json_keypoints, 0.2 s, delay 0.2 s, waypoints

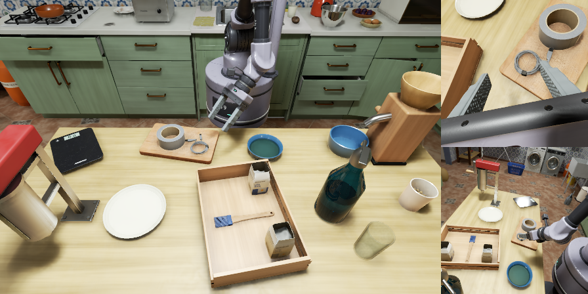R 404 85 146, 59 -34 -73, -49 -87 0, 80. Camera 1047 408 718, -64 -31 -70, -44 90 0
{"arm": {"points": [332.8, 125.8, 233.6, 428.6, 128.7, 145.6, 379.1, 41.7, 145.9]}}

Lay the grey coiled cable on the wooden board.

{"done": true}
